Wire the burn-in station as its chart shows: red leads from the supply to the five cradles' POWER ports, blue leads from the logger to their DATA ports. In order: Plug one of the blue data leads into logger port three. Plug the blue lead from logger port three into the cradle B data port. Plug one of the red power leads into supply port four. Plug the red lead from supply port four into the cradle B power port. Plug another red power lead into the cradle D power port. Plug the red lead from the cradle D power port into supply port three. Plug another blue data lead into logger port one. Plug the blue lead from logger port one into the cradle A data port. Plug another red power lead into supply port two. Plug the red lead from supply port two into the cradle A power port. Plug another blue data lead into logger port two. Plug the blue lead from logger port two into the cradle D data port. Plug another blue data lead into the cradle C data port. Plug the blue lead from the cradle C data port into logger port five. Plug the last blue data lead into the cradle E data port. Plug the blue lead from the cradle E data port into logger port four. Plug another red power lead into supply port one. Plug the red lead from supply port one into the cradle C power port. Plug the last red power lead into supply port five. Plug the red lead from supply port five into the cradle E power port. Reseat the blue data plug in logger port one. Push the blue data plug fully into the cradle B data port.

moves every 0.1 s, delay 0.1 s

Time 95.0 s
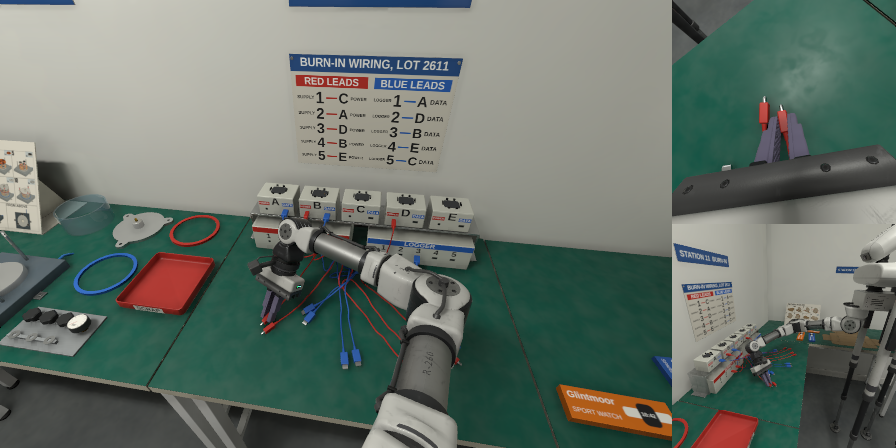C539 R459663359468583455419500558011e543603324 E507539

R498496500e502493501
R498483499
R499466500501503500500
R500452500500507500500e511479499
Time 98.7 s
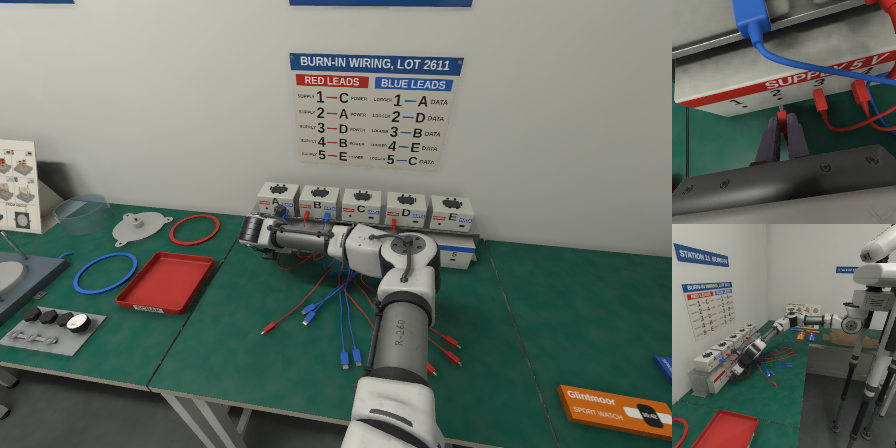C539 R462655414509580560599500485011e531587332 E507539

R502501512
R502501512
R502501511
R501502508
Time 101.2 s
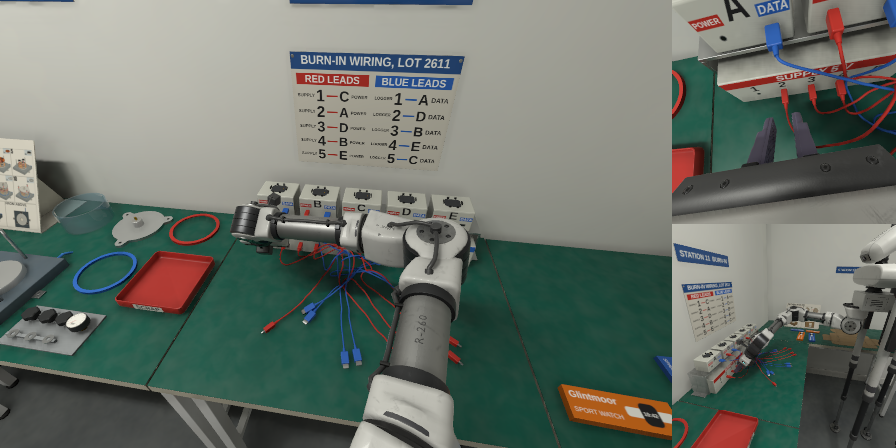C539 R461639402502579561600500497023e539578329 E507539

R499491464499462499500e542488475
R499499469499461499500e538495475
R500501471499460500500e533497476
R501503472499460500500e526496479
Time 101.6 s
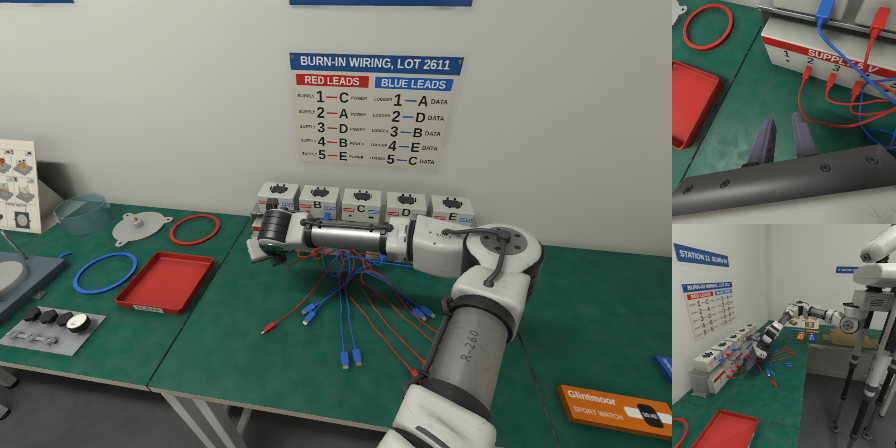C539 R460636387471580552587499549023e556573319 E507539

R501505473499460499500e520500483
R501506475499461499500
R501505475499461499500
R501505474500460499500
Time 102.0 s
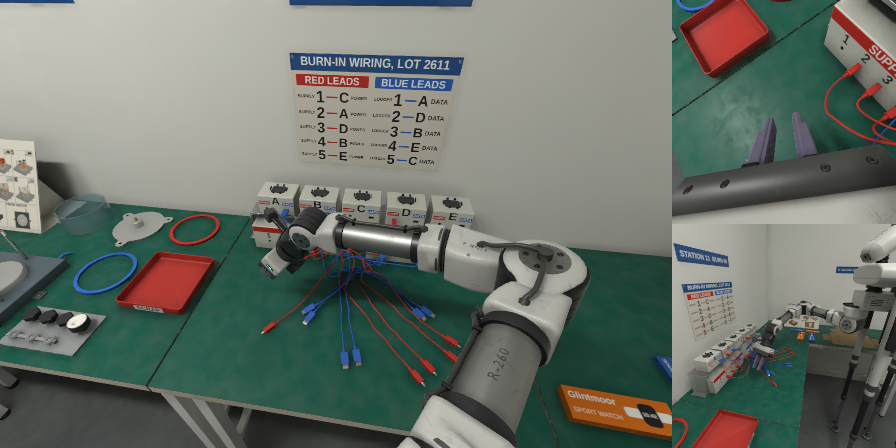C539 R461638376449582528547500588023e565573312 E507539

R501505474500460499500
R501506474500460499500e495524504
R501508474500460499500e489517509
R501510474501460498500e485514512
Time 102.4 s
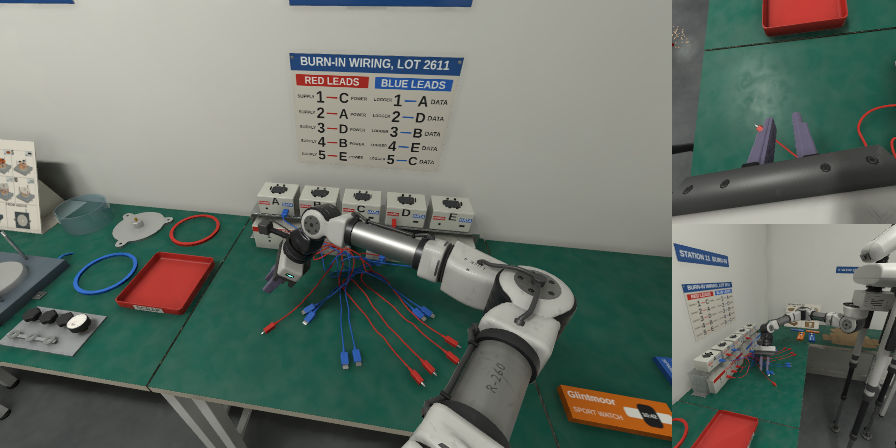C539 R461640365443582495491500600023e566585311 E507539

R502514474501461498500e483514513
R502521475501463499500e482513513
R502528479501468499500e482515512
R501529487501480499500e487512508
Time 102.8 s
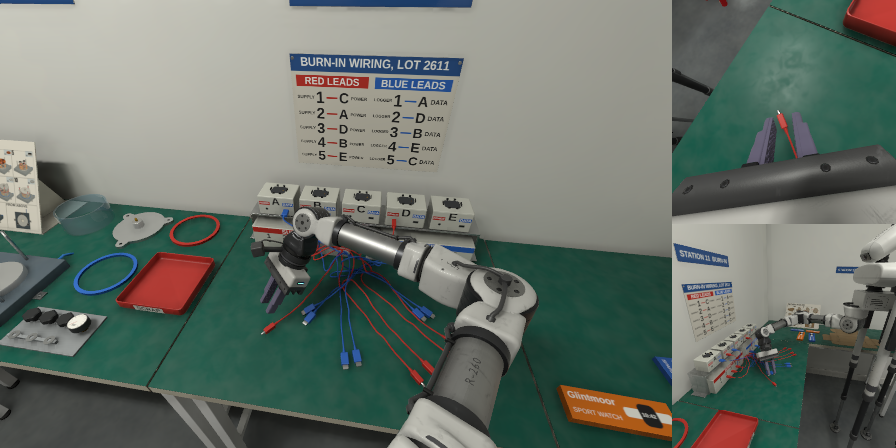C539 R462648354456583467441500580023e559591316 E507539

R500524495500492500500
R500514499500498500500
R500505500
hold
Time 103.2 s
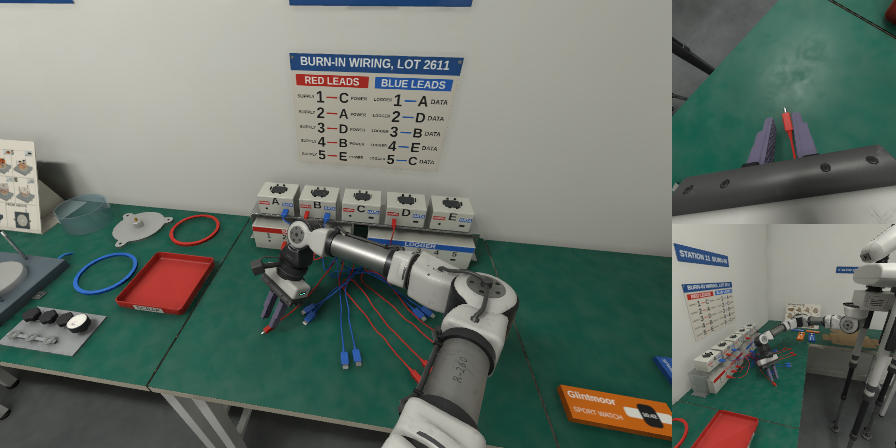C539 R462656351460584462431500572023e556595318 E507539

hold
R499509500
R498517501
R498520500
R499516501
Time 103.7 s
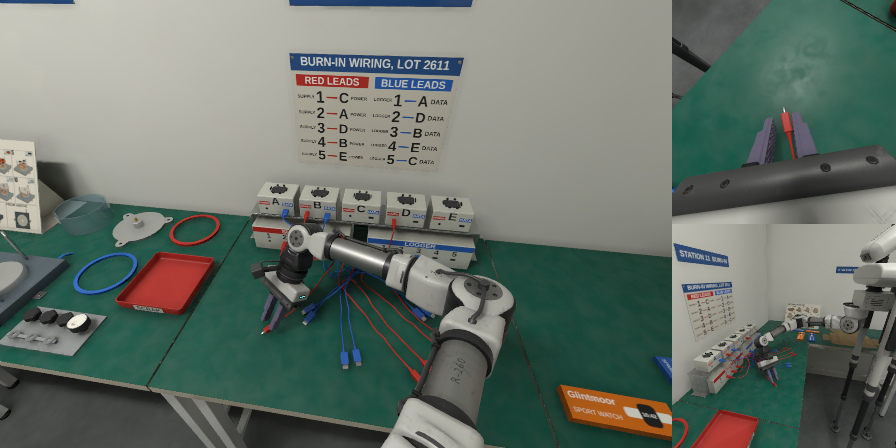C539 R462659352460584462431500572023e555597318 E507539

R500509500
hold
hold
R500503500500499499477
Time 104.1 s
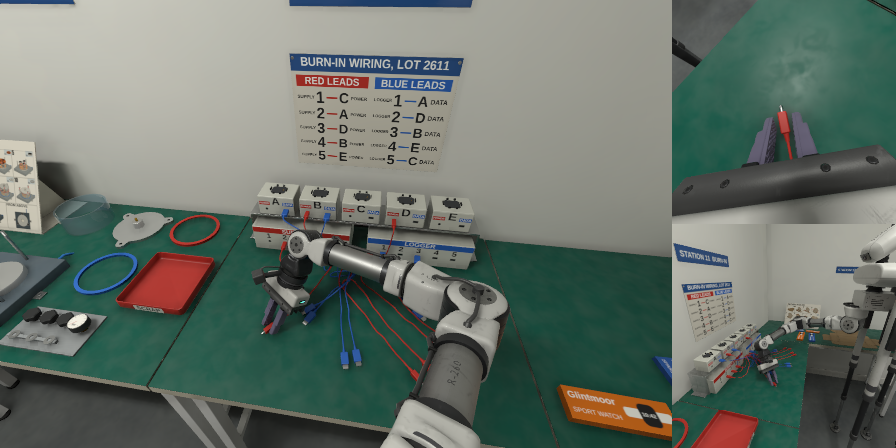C539 R462663352460584462431500572023e554600318 E507539

Re500496501
R500503500501500500500
hold
hold
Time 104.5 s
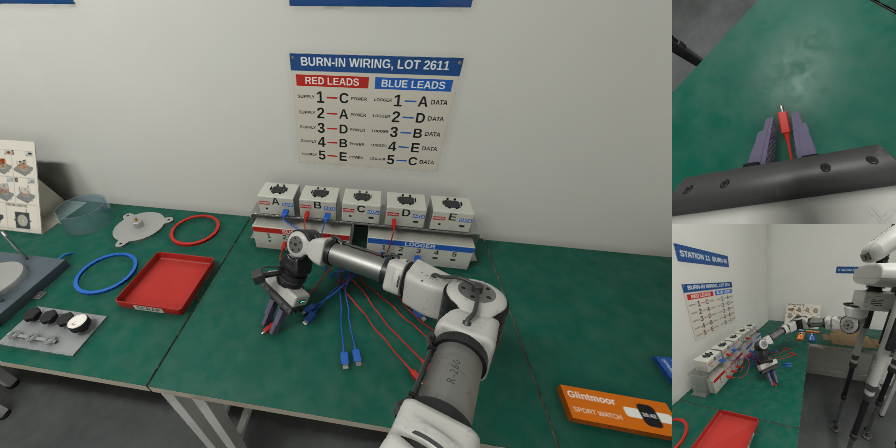C539 R462663352461584462430500572014e554599319 E507539

hold
R499495500
R499482499e503488501
R499465500500503500500e506481500
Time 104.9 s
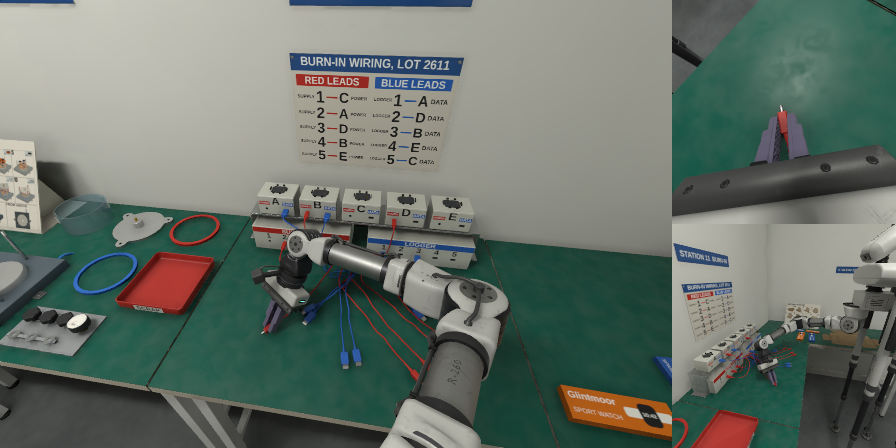C539 R462661351461584462430500572011e554599318 E507539

R499452502500507500500e508475499
R497451509500516500500e511474496
R494457520500528500500e512476494
R492467529499536501500e510480494
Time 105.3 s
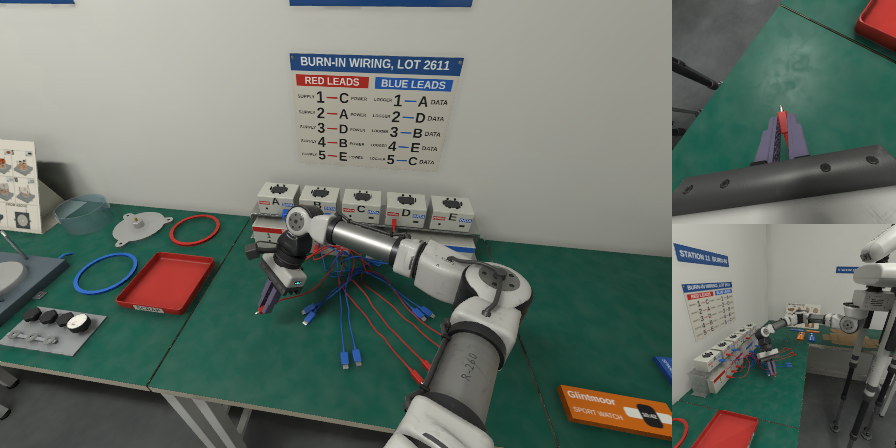C539 R461643354455584470444500583011e558589317 E507539

R491476531499539501500e509480494
R491483532500539500500e506479496
R492487532500539500500e502473498
R492489532500540501500
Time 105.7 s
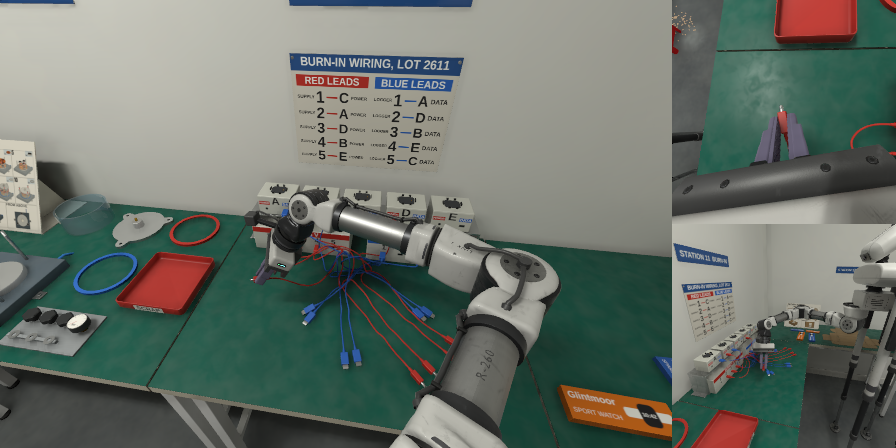C539 R457633367446584498496500600011e561580315 E507539

R492490532500540501500
R492490532500539500500
R492490532500539500500e476460510
R492490532500540500500e470463512
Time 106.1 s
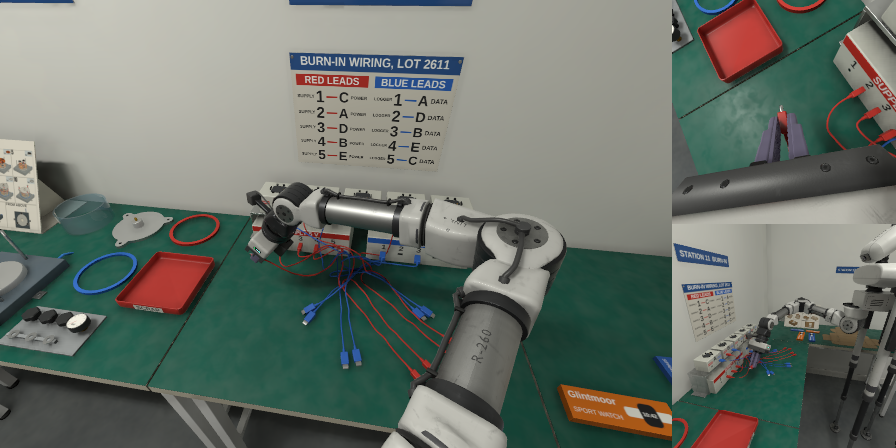C539 R454629379452584525545500589011e558567317 E507539

R493491532499540500500e465471514
R493492533499540501500e461480516
R493492534500540501500e455486518
R494493536500540500500e451493519
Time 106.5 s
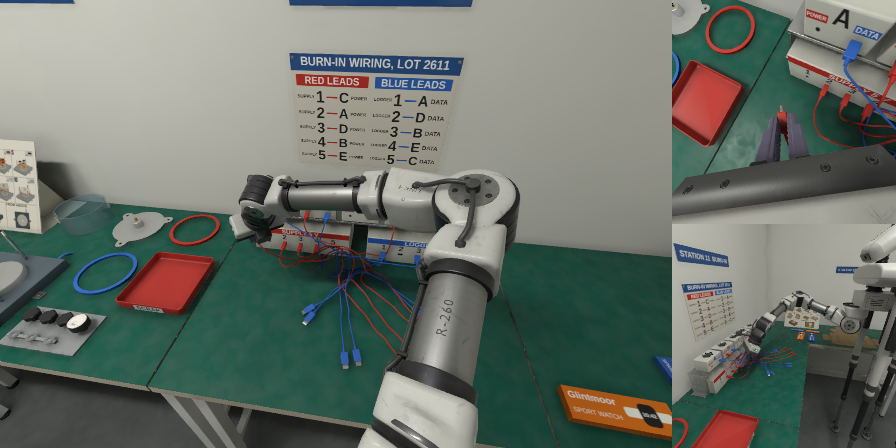C539 R451625395476584549590500544011e544554323 E507539

R494495539500541500500e446501519
R496501542500535500500e448510518
R500511544500525500500e455520516
R503517540500515500500e466522512
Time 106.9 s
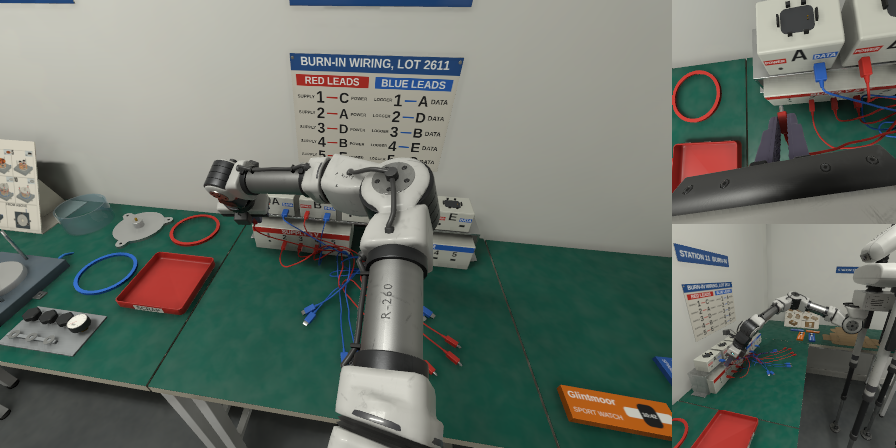C539 R449624412503584555600500494011e523555330 E507539

R504517530
R503512517
R502506507
R500502501
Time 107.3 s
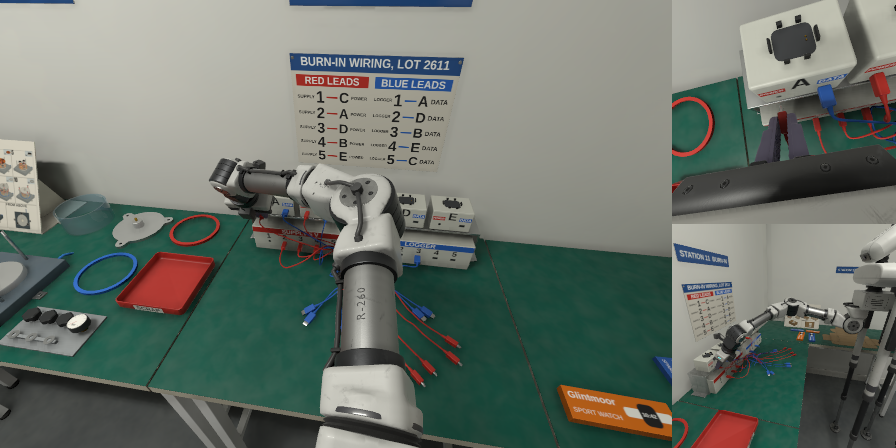C539 R450630423508583554599500485011e513562334 E507539

hold
hold
hold
R501500505499501500500
R501500509
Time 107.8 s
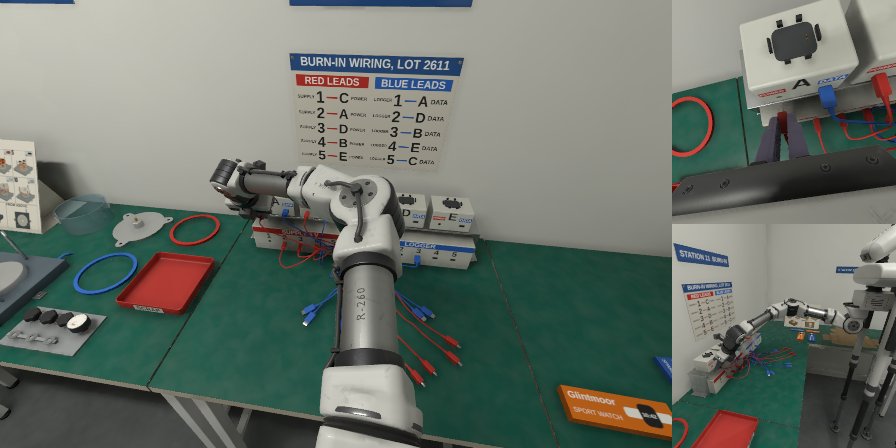C539 R450630423508583555599500485011e513563334 E507539

R501501511
R502501511501500500500
R502501511
R502502513
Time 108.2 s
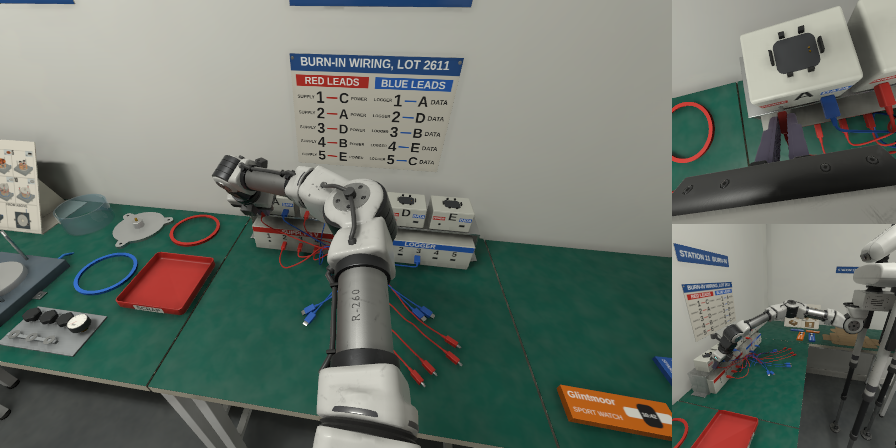C539 R450630427509584554599500484011e510565335 E507539

R502502512
hold
hold
R501501503
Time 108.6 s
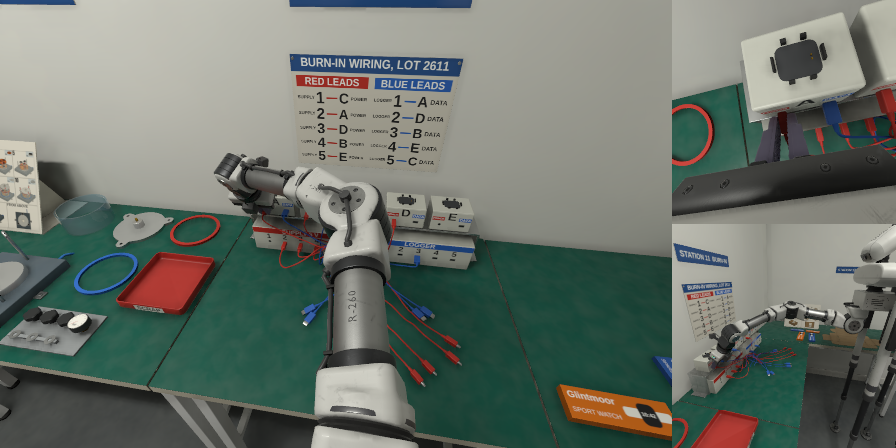C539 R451630429509584553599499484011e509566335 E507539

R500501499
R500501498
Re499496500
hold
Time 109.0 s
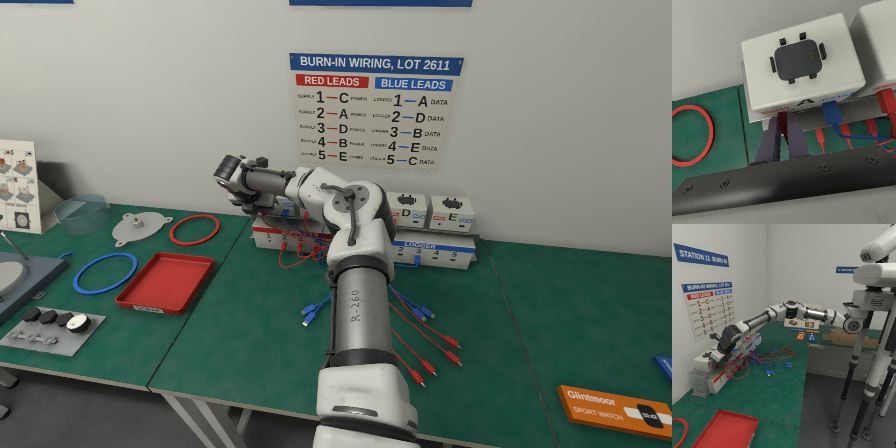C539 R451630428509583555599500484011e510565335 E507539

hold
R500500499499500500512
hold
hold
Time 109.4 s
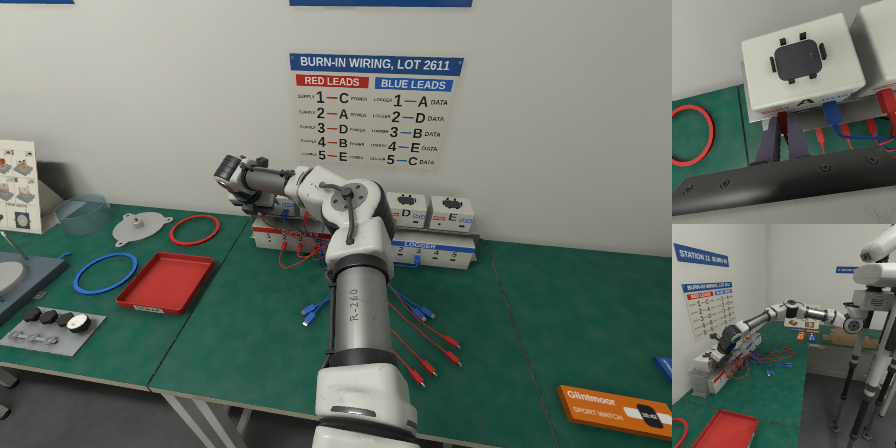C539 R451630428509583555599500484011e510564335 E507539

hold
R500499497
R498495489
R497489478500499500500
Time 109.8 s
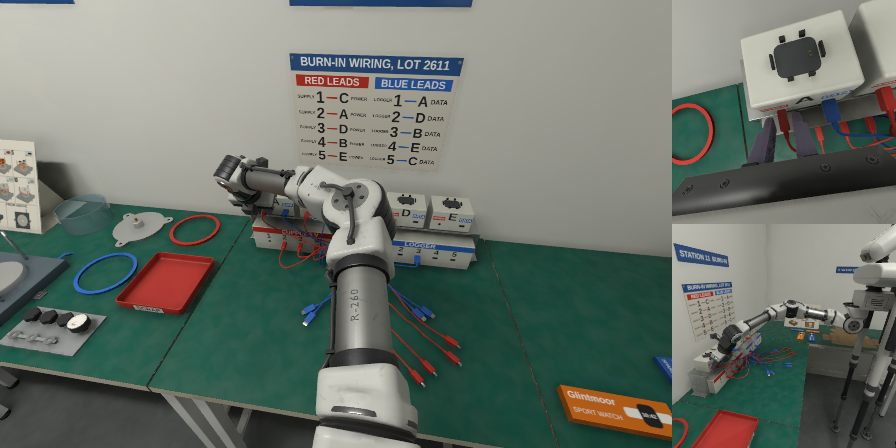C539 R451630427509584554599500484023e510564334 E507539

R499485465500495500500
R503485456500489500500e536474488
R511490454500478500500e551476482
R519497455500467500500e563485477
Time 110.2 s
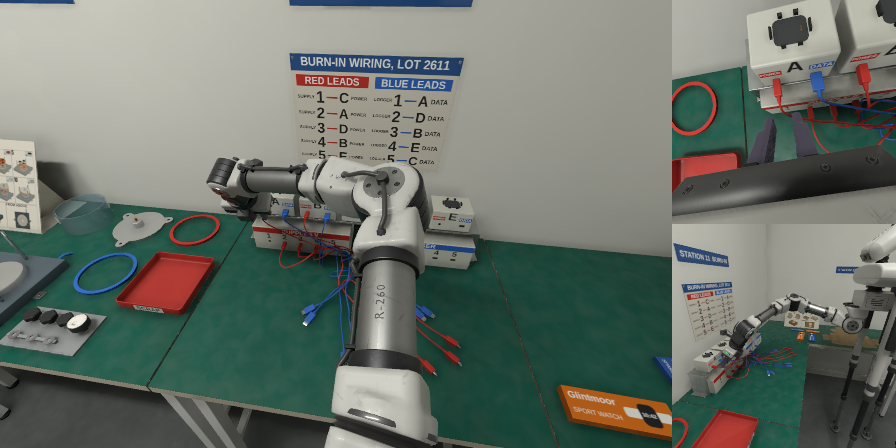C539 R451624412502583555600500496023e520556331 E507539

R524503458500462500500e567495473
R525505462500461500500e563503471
R525506465500461500500e557511471
R526507466500461500500e552519471
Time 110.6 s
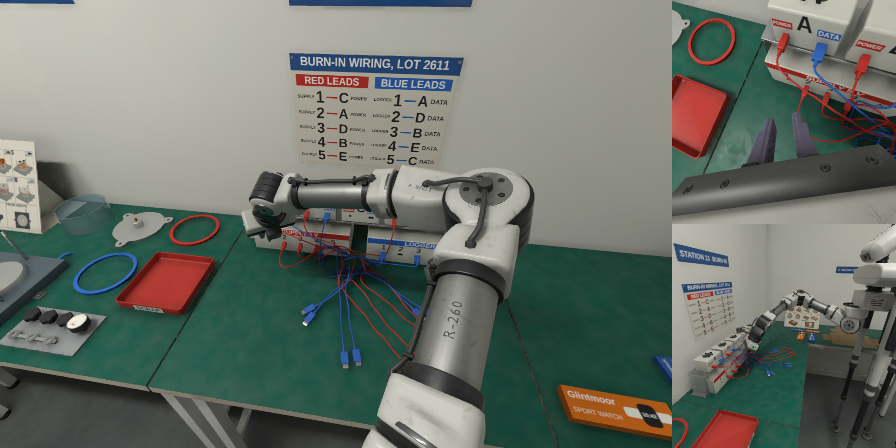C539 R459625396478584550591500541023e546553321 E507539

R526508467500460500500e547528472
R526508469500460501500e540537475
R526508470500461501500
R526508469500461500500
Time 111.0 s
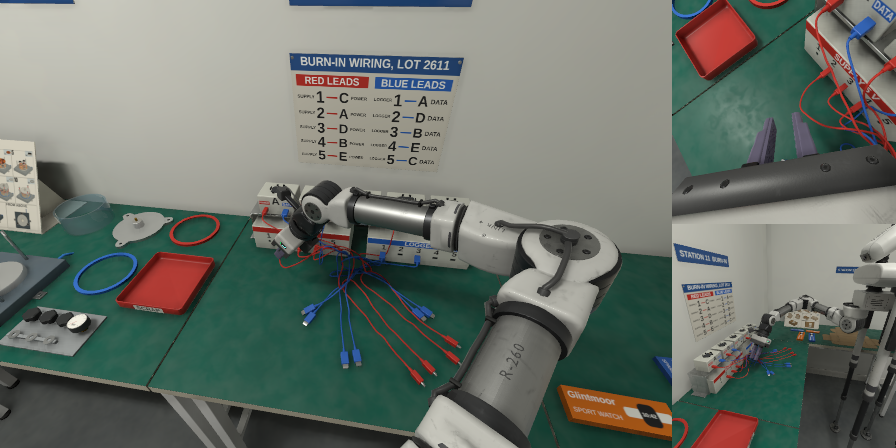C539 R471628381452584527549500587023e566563309 E507539

R526509469500461500500
R527509469500460500500e511530490
R527509469500460500500e506522493
R527509468500461500500e503516496
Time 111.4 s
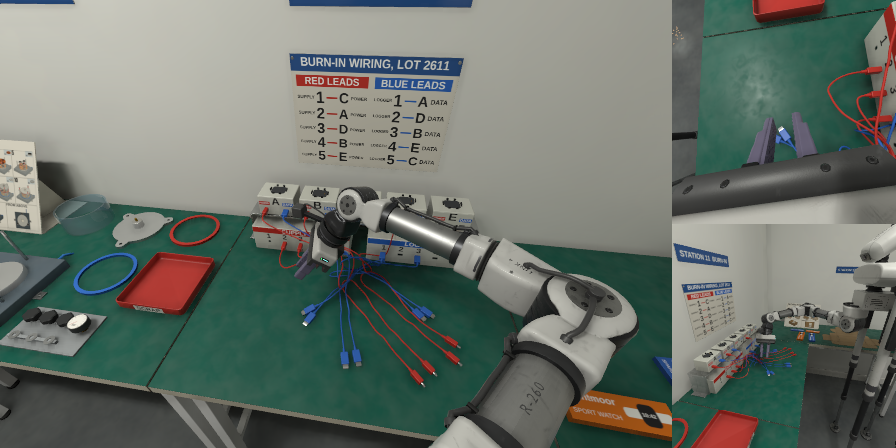C539 R482632367446584498495500600023e574579302 E507539

R527510468499461500500e499513501
R527510469499461500500e498510502
R526510469500460500500e498505502
R527510469500460500500e498503502
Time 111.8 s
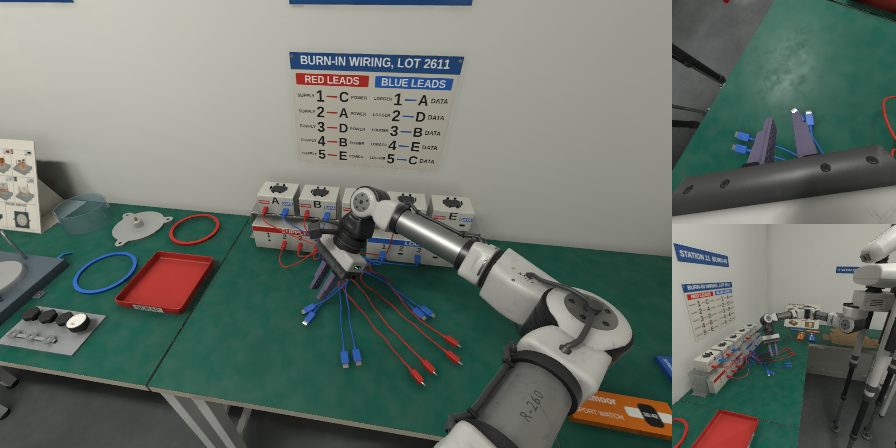C539 R493635354455584469443500582023e575584301 E507539

R527512469500461499500e499502501
R527513469500461499500e500502500
R527516469500461500500e500496500
R527518470500461500500e500485501
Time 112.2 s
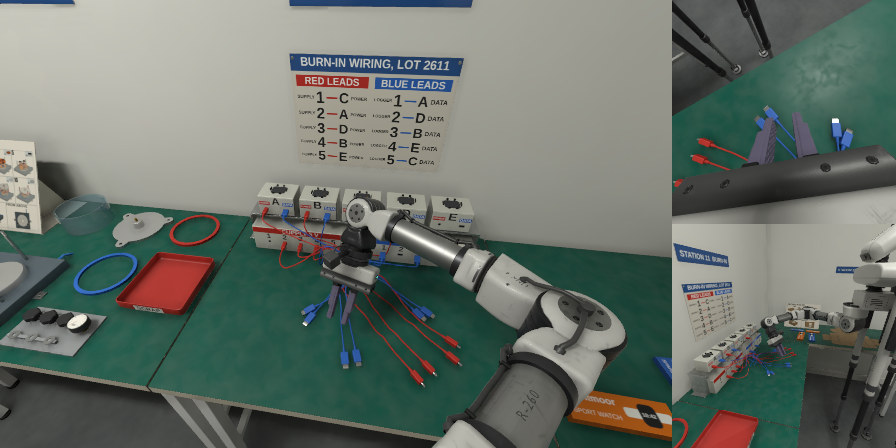C539 R503640342476584451410500544023e575586301 E507539

R525523472500464499500e500479502
R522528476500469499500e499485502
R514527485500480500500e499496502
R506523494500491500500e499504503
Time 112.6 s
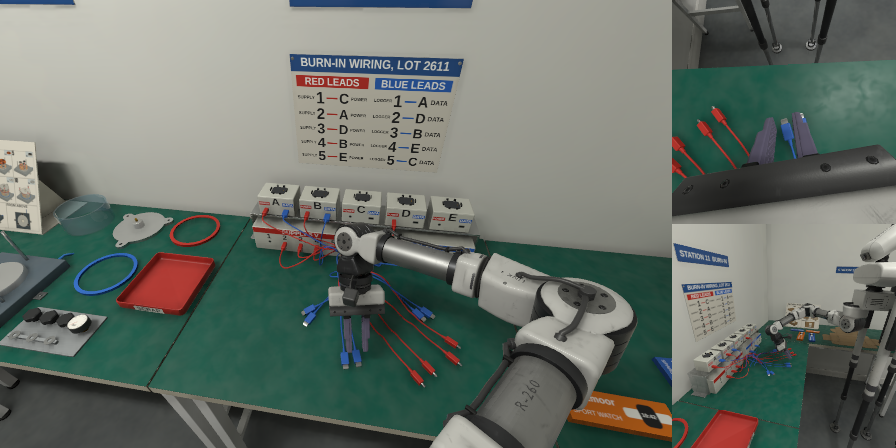C539 R514651330505584446400500490023e575580302 E507539

R501514499
hold
hold
hold
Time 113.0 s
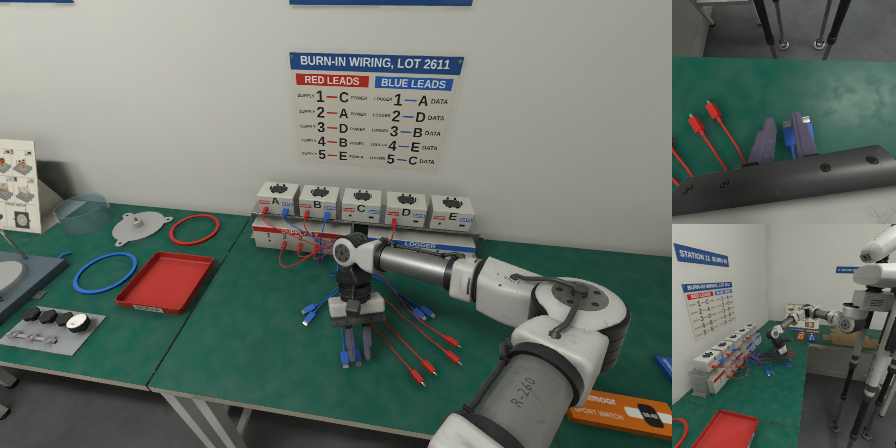C539 R515655329508584446401500486023e574580302 E507539

R501507494
R501514489500499500500
R501518491
R500517497
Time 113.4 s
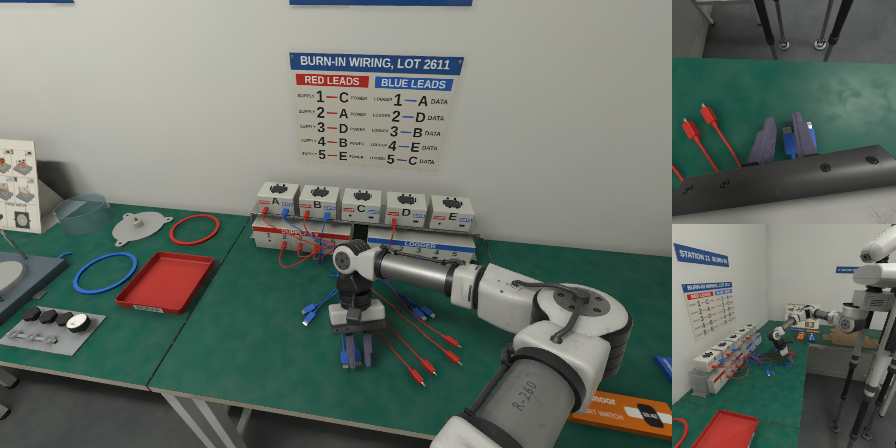C539 R515659326508584446401500485023e575582301 E507539

R499511505
R499504511
R498501514
R498501514e493500508
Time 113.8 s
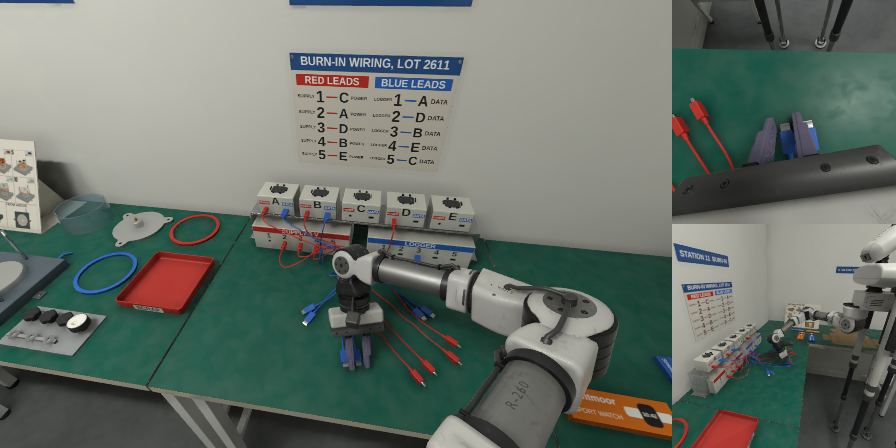C539 R515662328508584446401500485023e574585302 E507539

R497501514e493499508
R498502513e494499507
R499502508
hold
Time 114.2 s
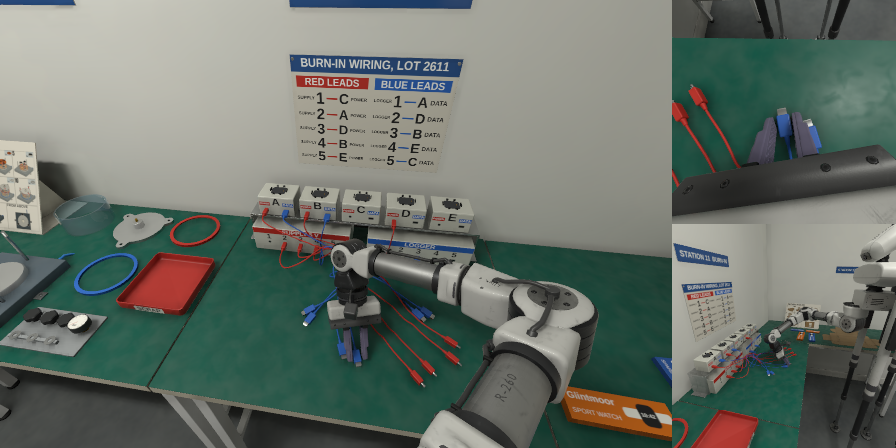C539 R514663334508583445401500485023e571586306 E507539

hold
hold
R500501502501501500477
hold
hold
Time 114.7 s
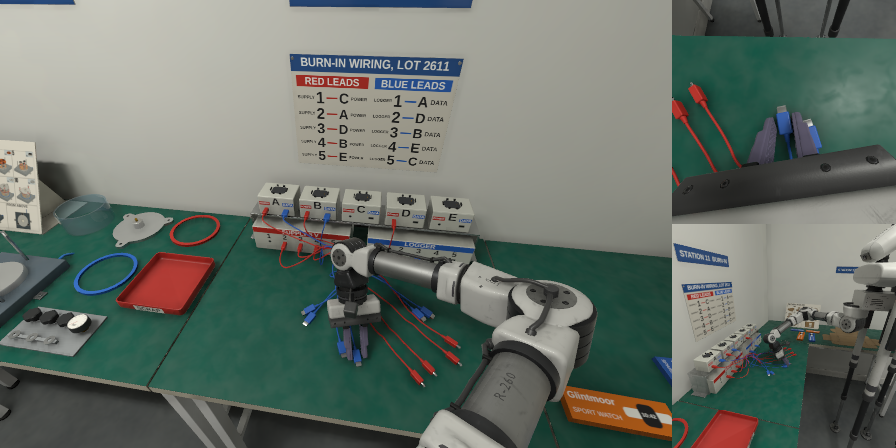C539 R514663334508584446401500485023e571586306 E507539

hold
hold
R500501500
R500499500
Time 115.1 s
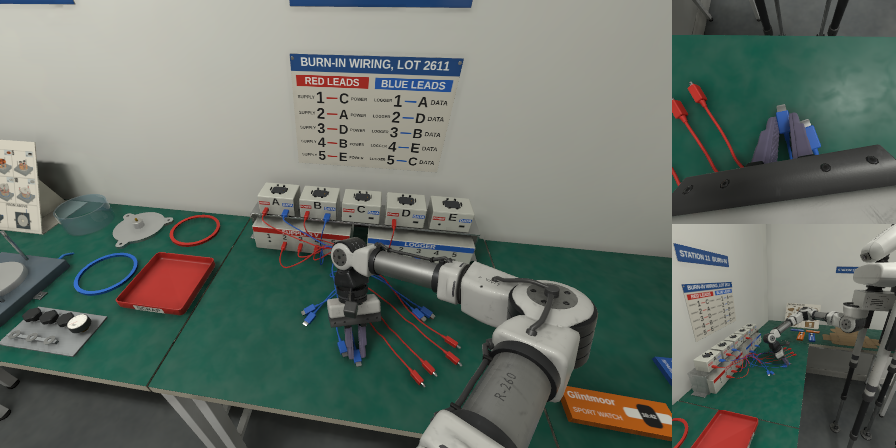C539 R514663334508584446401500485016e571586306 E507539

R500488499
R500474498500501500500
R502459500500507500500e508478492
R505452504500515500500
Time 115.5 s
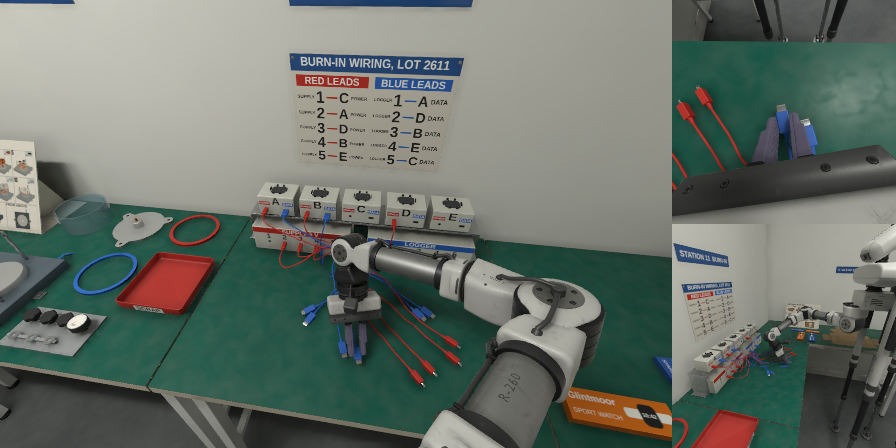C539 R514660334508584446401500486016e572583305 E507539

R508459511499526500500e513480483
R511472516499535500500e515489479
R513483520499540500500e516496477
R513488521500540501500e515497477
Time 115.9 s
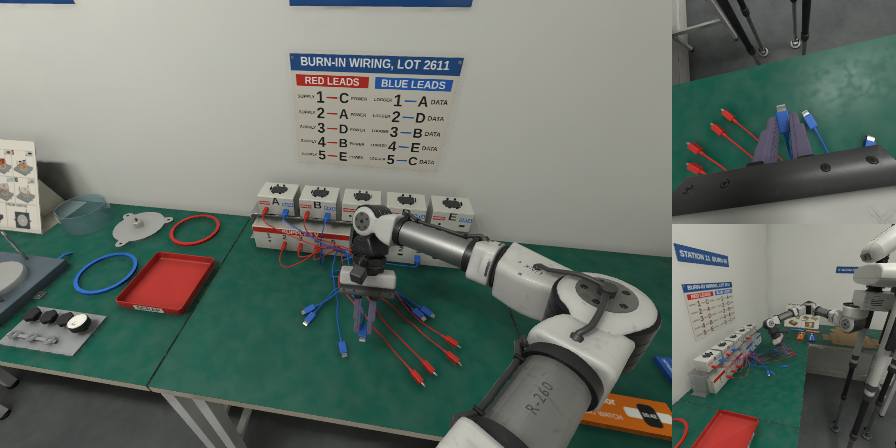C539 R516642337493584446401500513016e577575298 E507539

R512492521500540501500e515497475
R512494521500540500500e514498475
R512496522500540500500e513500476
R513497522500540500500e513499473
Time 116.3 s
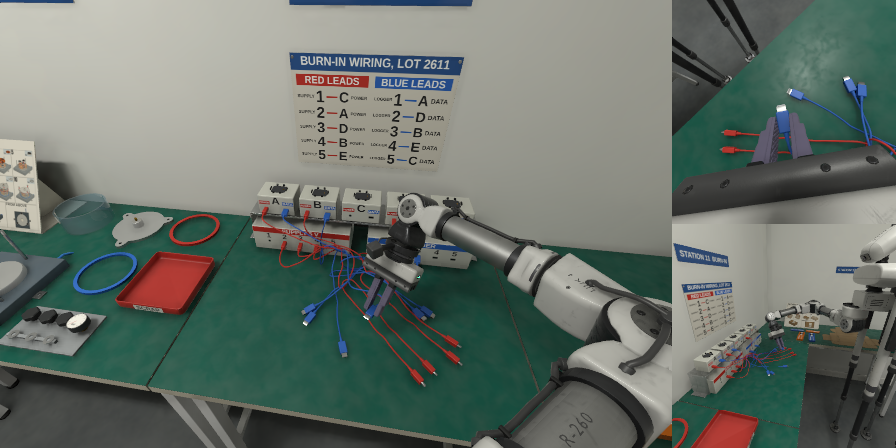C539 R522637347461584462430500572016e583574288 E507539

R513498522500540500500e512495472
R513498521500540500500e510494474
R512498521500540500500e509493474
R513498522500540500500e507489476
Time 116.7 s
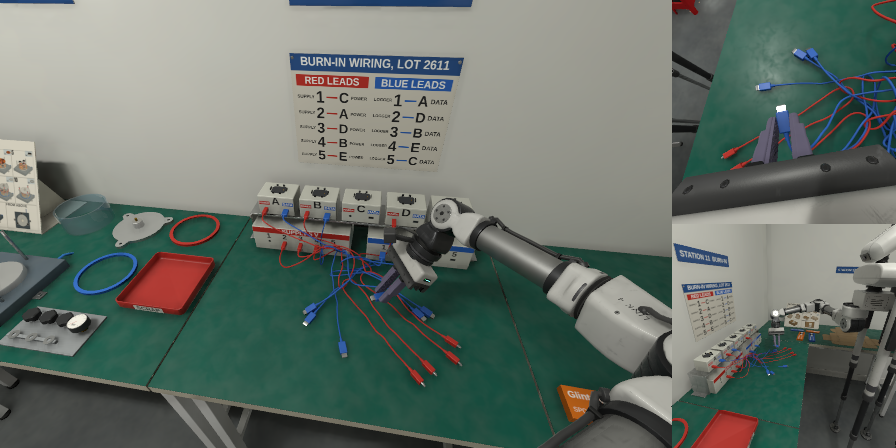C539 R528636356447584490482500598016e588572277 E507539

R513498522500540500500e504484481
R514498522500540500500e501477485
R514498522500540500500e498471489
R514498522500540500500e493463496
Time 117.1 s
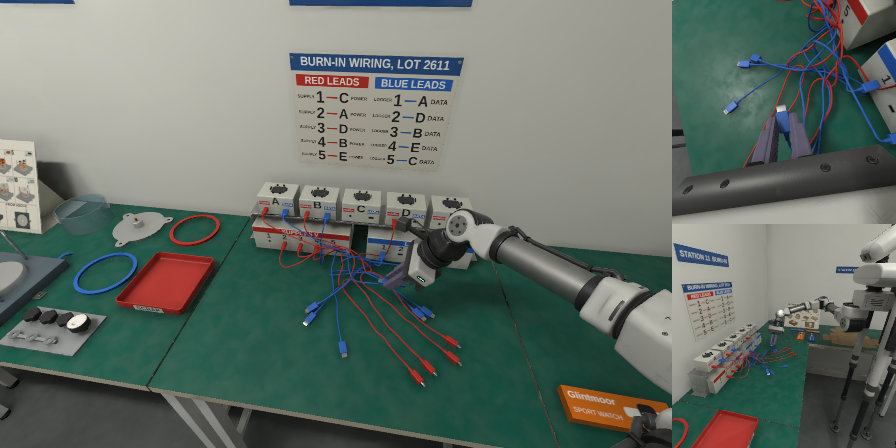C539 R532636364449584517532500595016e590566269 E507539

R513498522500540500500e489463504
R513499523500539500500e483459512
R512500522499536500500e475453521
R511500521499533500500e468451528
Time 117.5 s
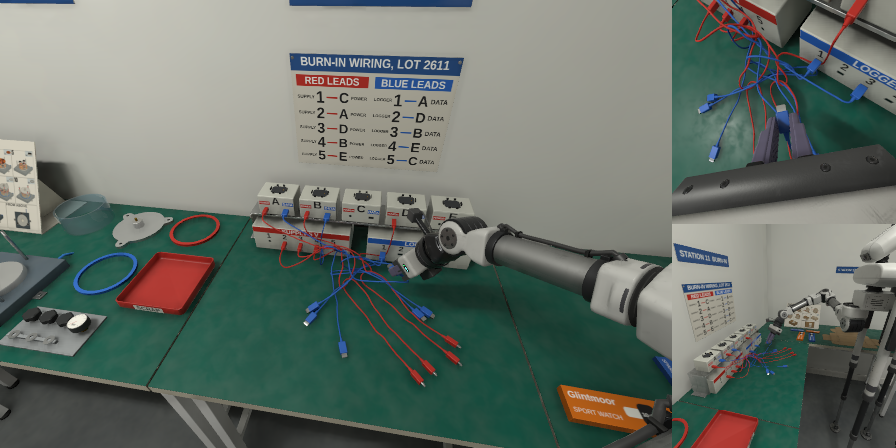C539 R539635374470584545583499556016e585550270 E507539

R511501522500532500500e472466528
R512502524500532500500e485493525
R513504528500532501500e499519523
R512512535500526500500e508542525
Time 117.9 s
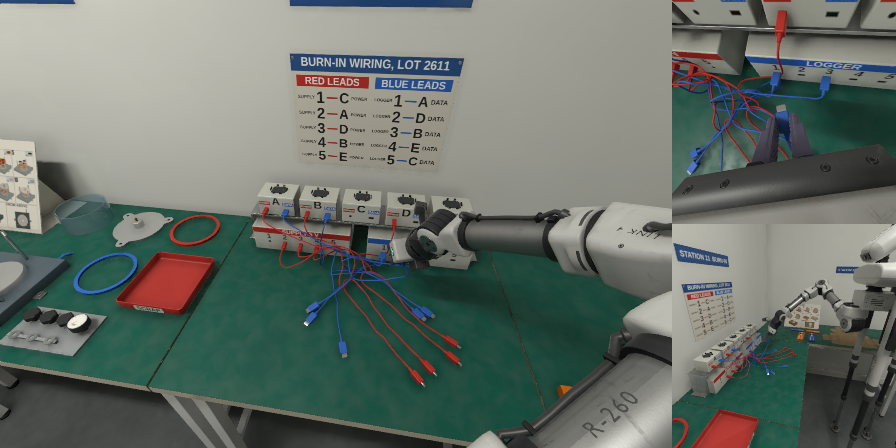C539 R544636384494585553599499513016e576538281 E507539

R511521539500518500500e509557528
R507532530500510500500e505552524
R504538517e501538517
R501534506e500525510
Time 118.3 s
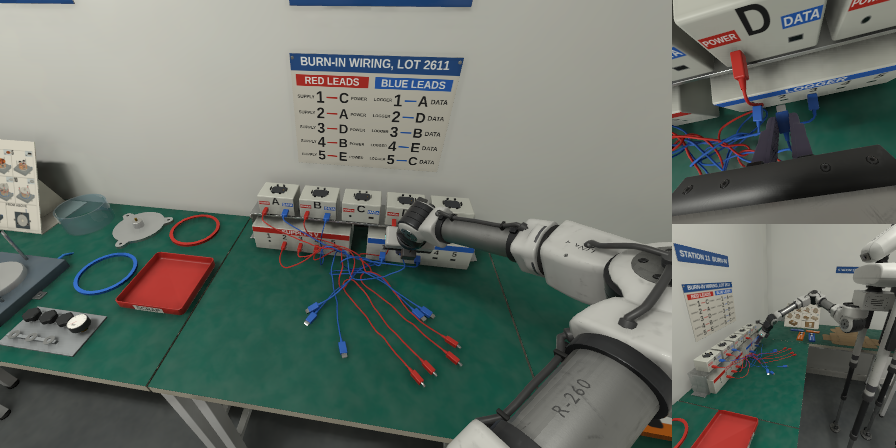C539 R548644398508585553599500485016e578557292 E507539

R500527501e500517506
R500515500
hold
R500501500
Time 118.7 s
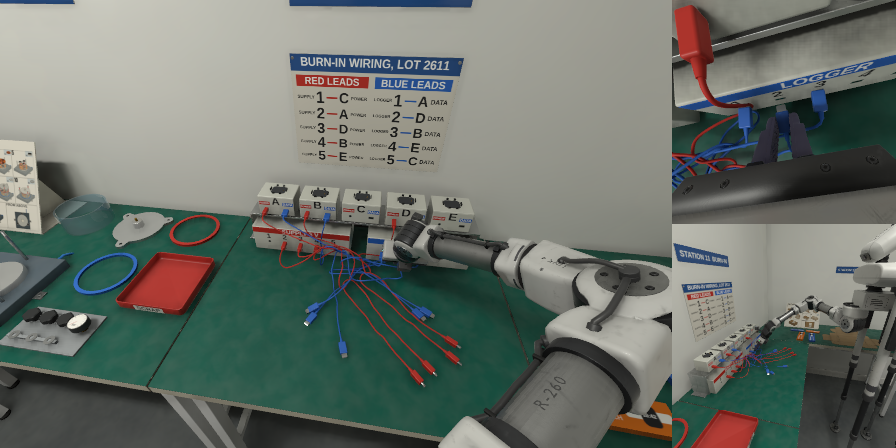C539 R549655400509584553599499484016e578566295 E507539

hold
hold
R501500503501500499500
R503499507502500499500
R503500510
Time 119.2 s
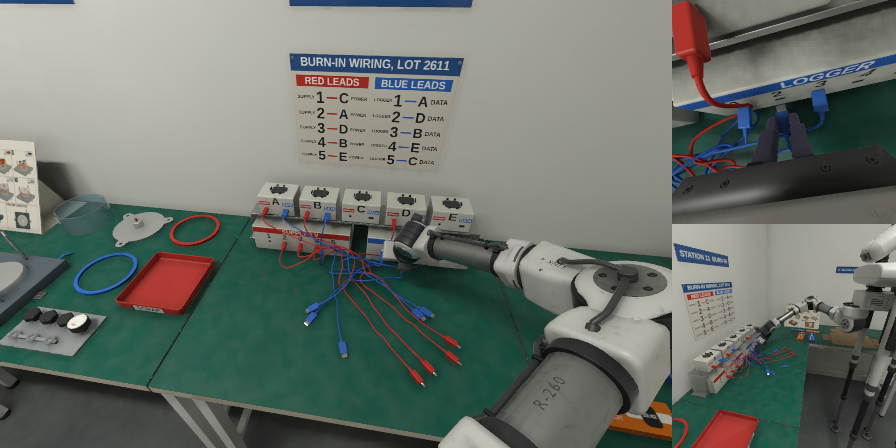C539 R549655400509584553599499485016e578566296 E507539

R502501511
R501501511
R502502512
R502502511
